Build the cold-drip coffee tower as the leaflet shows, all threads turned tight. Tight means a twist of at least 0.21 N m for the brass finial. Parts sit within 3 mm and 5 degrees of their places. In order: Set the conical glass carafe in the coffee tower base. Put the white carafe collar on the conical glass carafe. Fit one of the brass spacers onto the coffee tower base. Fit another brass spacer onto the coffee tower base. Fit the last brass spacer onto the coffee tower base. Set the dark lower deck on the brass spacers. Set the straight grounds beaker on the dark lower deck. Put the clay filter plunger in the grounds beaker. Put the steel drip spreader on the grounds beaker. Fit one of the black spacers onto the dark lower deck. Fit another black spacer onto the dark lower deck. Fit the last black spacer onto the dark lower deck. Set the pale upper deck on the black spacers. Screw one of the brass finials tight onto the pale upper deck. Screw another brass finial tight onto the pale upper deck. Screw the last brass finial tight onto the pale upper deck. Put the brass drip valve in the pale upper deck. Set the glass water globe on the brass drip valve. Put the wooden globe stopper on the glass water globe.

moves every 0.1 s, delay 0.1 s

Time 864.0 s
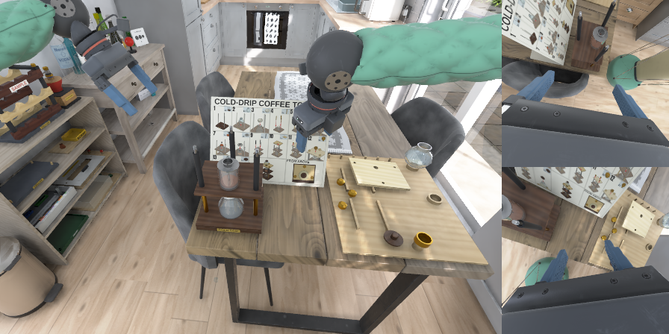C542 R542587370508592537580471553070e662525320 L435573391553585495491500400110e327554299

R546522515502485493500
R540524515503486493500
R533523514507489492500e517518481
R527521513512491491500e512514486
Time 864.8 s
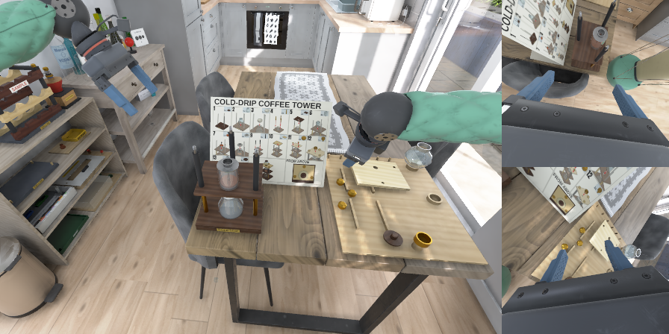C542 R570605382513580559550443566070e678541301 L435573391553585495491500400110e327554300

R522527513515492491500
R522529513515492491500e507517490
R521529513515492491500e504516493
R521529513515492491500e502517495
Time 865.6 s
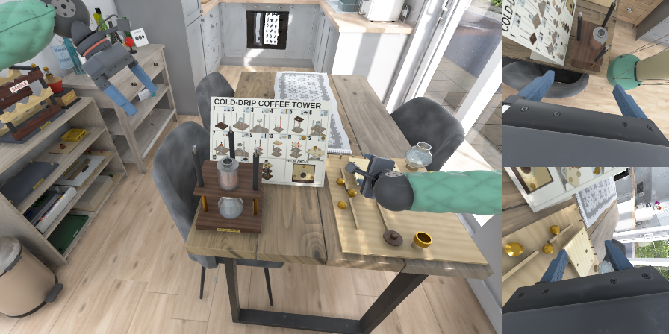C542 R588630394512543589516410541070e684556290 L435573391553585495491499400110e326554300

R514521510512493493500e498517502
R513522510509495494500e498519503
R509519509505497497500e497519504
R504512508
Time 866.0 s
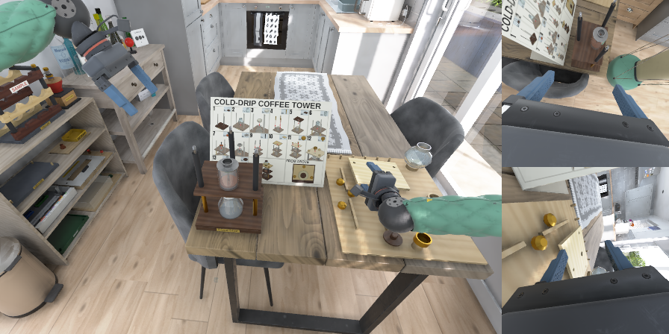C542 R595641399506526596502403526070e685563289 L435573392553585495491499400110e326554300

R502506504
hold
hold
hold
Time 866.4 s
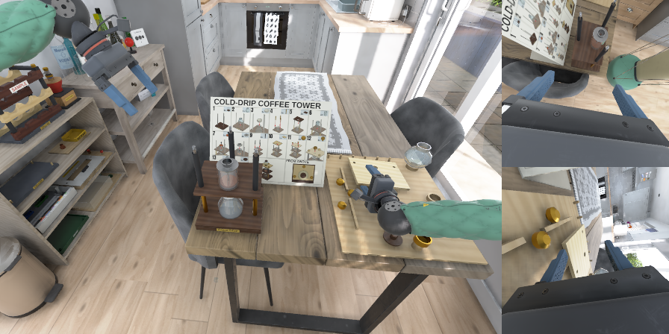C542 R597645402505524597502403524070e684566289 L435573391553585495491499400110e326554300

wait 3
R498498499
R497498500
hold
R499498499
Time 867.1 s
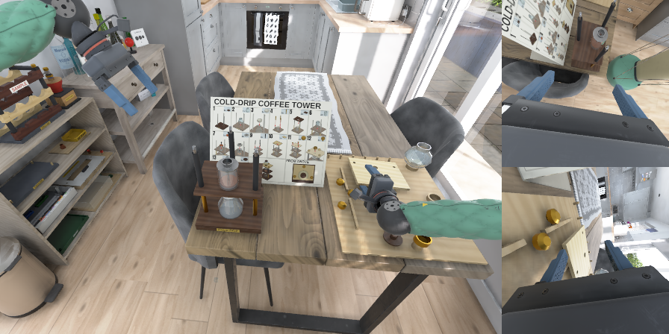C542 R596645402505524597502403524070e684566290 L435573391553585495491499400110e326554300

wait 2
R500501501
R500504503
R500509505
R500512508501501499500
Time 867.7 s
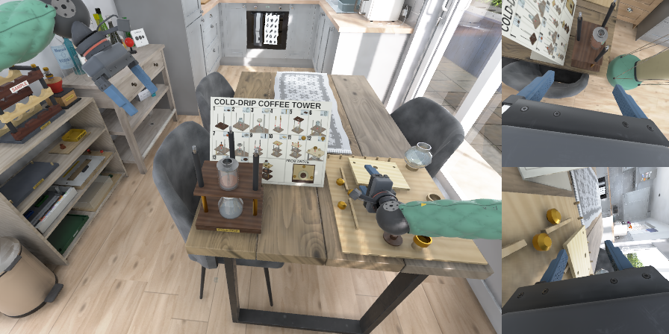C542 R596647403505524597502403524070e683567292 L435573392553585495491499400110e326554300

R500509511
R500504513500500500500
R501501513
R500500512
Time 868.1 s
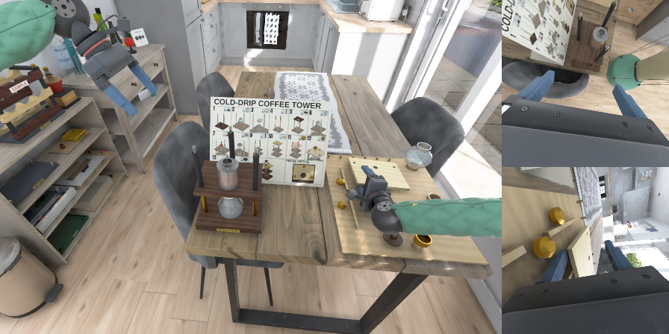C542 R597651408506524597502403524070e681568295 L435573391553585494491499400110e326554300

R500499510
R500499507
R500498504
hold
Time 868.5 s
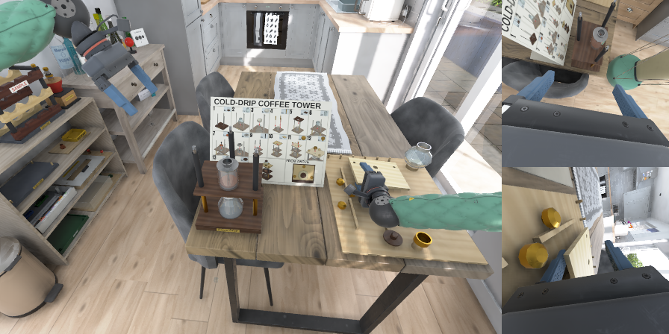C542 R597651412506524597502403524070e680569298 L435573391553585495491499400110e326554300

hold
R500499499500500500488
Re496498508
hold
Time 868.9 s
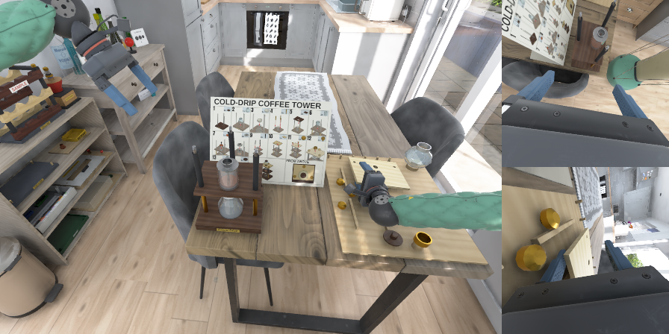C542 R597652413506524597502403524059e680568298 L435573391553585495491499400110e326554300

R499497499
R499497499501500499481
R499496498502500499500
R499496497503500500480
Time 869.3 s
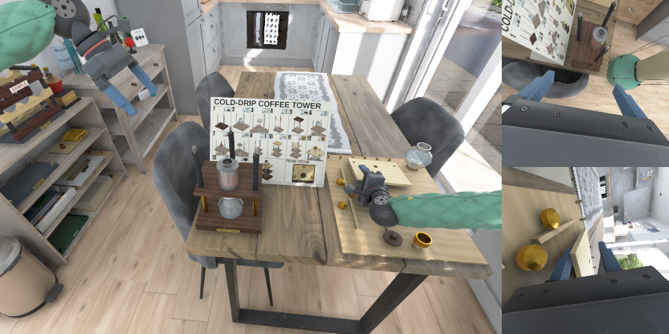C542 R597651413506523597501403523039e680568298 L435573391553585495491499400110e326554300

R499495496504500500500
R499495495504500500481
R499495496504500500500
R500495496504500499500
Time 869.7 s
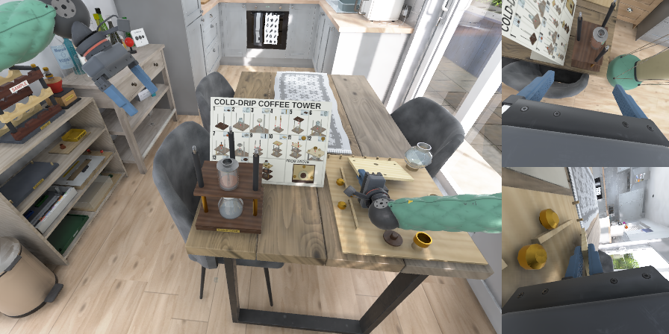C542 R597650411506519598501402519010e680569298 L435573391553585495491499400110e326554299

hold
hold
R499497499
hold
hold
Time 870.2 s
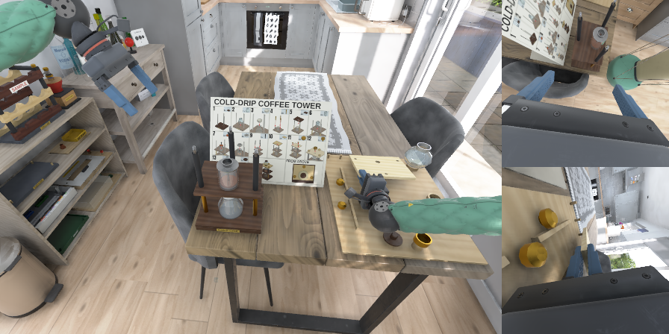C542 R597650411506516599501401516010e680569297 L435573391553585495491499400110e326554300

hold
R499493495
R498487490501500500500
R494477488502499500500
R489469488504496500500
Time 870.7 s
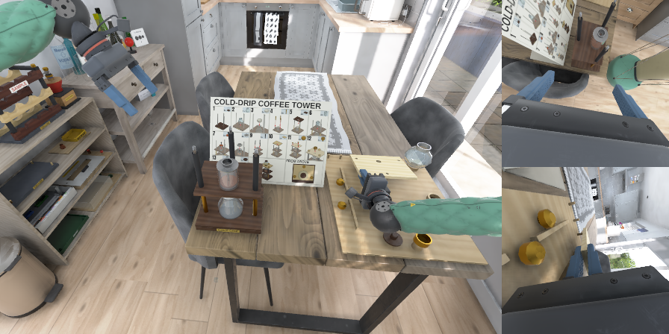C542 R596646408506516599502401516010e682568294 L435573391553585495491499400110e326554299

R486465490507491501500
R484463491509487503500e505493488 L500498498
R482459491511486503500 L503494496
R480455491512485503500 L507489493501501500460
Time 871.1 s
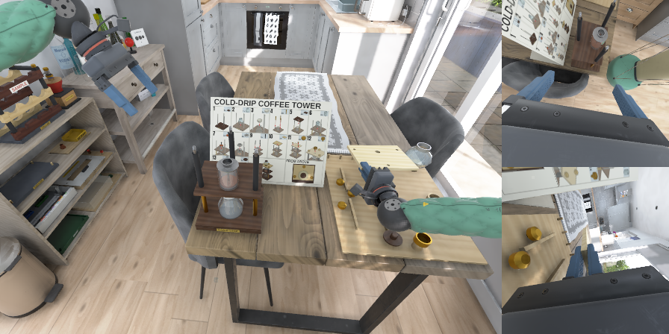C542 R591634405494508600503400508010e685566288 L435572391553585495491499400110e326554300

R479453490511485503500 L511488489504505501460
R479452489511485504500 L514491486507509501460
R478454488512485504500 L514494486509512502460
R477456488512485503500e501496497 L514495487510514502470
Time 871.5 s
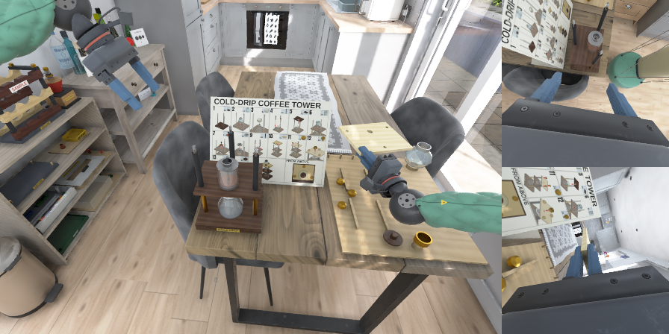C542 R582614401472491596508401493010e688563279 L439569387551586496484505401074e327553301

R476458488511485503500e500494501 L515496486510515502500
R476461488510485504500 L517497485510515502500
R475465487509485503500 L518497483511515502500
R476469487506484502500 L518497483511515502500
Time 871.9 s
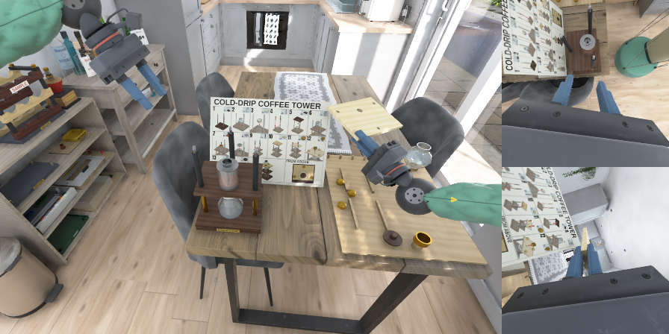C542 R572597396452475584517403480010e689562276 L447568382548588498462518409044e328552303

R476472486504483502500 L518497483511515502500e507498509
R476475486503482502500 L517497484510515502500e507497509
R474477486502482502500 L516497486511515502500
R474479486501482502500e495494516 L515497488511514501500
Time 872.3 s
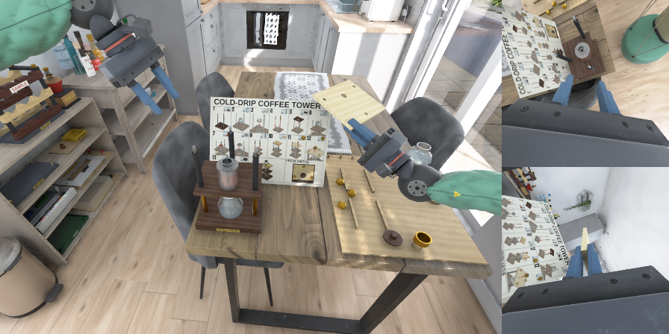C542 R562586391434468568525405480010e689560276 L455567375545590502442530424044e330551305

R473480485501481501500 L519497486510514499500
R474483485502482501500 L522497485508514497500
R474485485502482502500 L521500489507514495500
R476485486501481502500 L517501496507513493500
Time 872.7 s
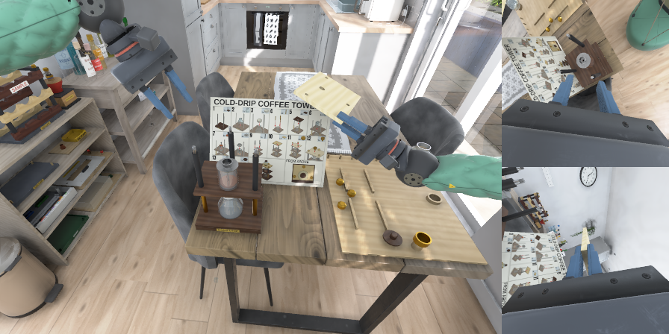C542 R551579385419466547532406487010e688558281 L463566370546589505428541443044e332552308

R478487487501482501500 L511501500506510489500
R480487488502482501500 L508500500506508486500
R481488489502482501500 L506499500506506484500
R484489490502483499500e486487529 L506499500506506483500e493525489
